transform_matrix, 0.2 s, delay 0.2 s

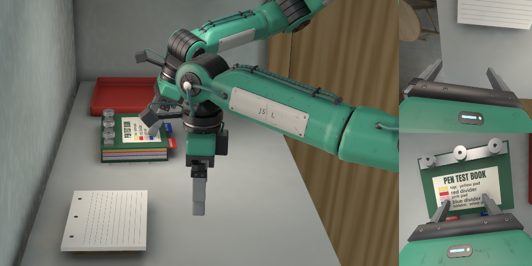R 677 -111 53, 39 7 -92, 18 -98 0, 80. L 540 357 122, 0 0 -100, 0 -100 0, 110. Base. Camera 510 1388 668, 3 -92 -39, -100 -4 3
right matrix: 0.901 0.184 0.393 0.677 0.169 -0.983 0.074 -0.111 0.400 0.000 -0.917 0.053; gripper: 0.080
left matrix: 1.000 0.001 -0.002 0.540 0.001 -1.000 -0.002 0.357 -0.002 0.002 -1.000 0.122; gripper: 0.110
base: 0.000 0.000 0.000

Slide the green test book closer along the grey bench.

right matrix: 0.895 0.255 0.365 0.601 0.238 -0.967 0.091 -0.101 0.377 0.005 -0.926 0.043
left matrix: 1.000 0.001 -0.001 0.540 0.001 -1.000 -0.001 0.357 -0.001 0.001 -1.000 0.122
